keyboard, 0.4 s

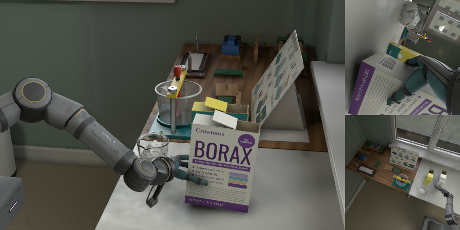R 65 735 1213, 90 40 15, -11 -11 99, 65, tips 9 -11 102, 23 69 107, 4 65 105. Base. Camera 821, -1 42 91, 100 1 0

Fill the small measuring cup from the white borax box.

> a3 f5 l3 x15
